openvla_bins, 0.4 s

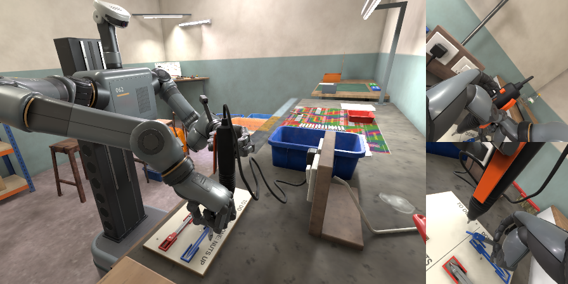R 2 178 454, 3 93 37, 97 7 -25, 0, tips 17 32 108, 24 51 109, 6 45 63, -14 43 57. L 28 11 479, -30 40 -87, -95 -6 30, 40, tips 16 -18 124, 26 -75 125, 6 -75 125, -13 -39 59. Base. Camera 370, -5 -93 -37

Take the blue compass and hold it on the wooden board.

128 128 128 128 128 128 1 128 128 128 128 128 128 128 128 128 128 128 128 129 130 129 128 128 128 67 128 128 128 128 128 128 128 128 128 128 128 128 128 128 128
